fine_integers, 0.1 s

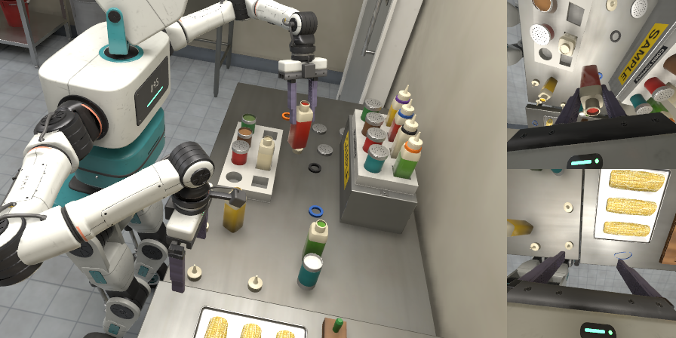R 360 -345 1057, 0 0 -100, 0 -100 0, 128. L 519 178 1108, 20 -31 -93, 85 53 1, 48. Base. Camera 526 -849 1780, -9 75 -66, 97 21 11
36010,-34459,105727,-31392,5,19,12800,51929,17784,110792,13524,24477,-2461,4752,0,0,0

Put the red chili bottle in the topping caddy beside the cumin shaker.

35991,-34461,105739,-31412,5,6,12800,47691,22771,110696,15943,23295,-2919,3773,0,0,0
